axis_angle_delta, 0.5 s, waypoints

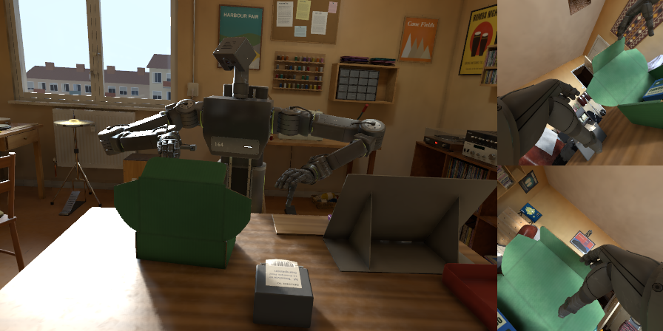R 543 -97 240, 69 25 -67, 63 23 74, 81, tips 13 -10 103, 17 86 105, 3 89 105, -11 88 102, -24 87 86. L 500 220 173, 65 -36 -67, -58 33 -74, 81, tips 13 11 103, 17 -89 104, 3 -90 105, -11 -90 102, -24 -88 86. Base. Camera 1438 226 494, -96 -12 -25, -14 99 6

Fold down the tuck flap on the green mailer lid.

right position: 4.5 3.4 2.8; rotation: -0.30 0.93 -0.23 21.2; gripper: 4.9; thumb: 0.0 1.7 0.1; index: 0.0 -1.8 0.0; middle: 0.0 -1.7 0.0; ring: 0.0 -1.7 0.0; little: 0.1 -1.3 0.6
left position: 0.0 0.1 -0.1; gripper: 8.1; thumb: 0.0 0.0 0.0; middle: 0.0 0.0 0.0; ring: 0.0 0.0 0.0; little: 0.0 0.1 0.0
base: 0.0 -0.1 0.0
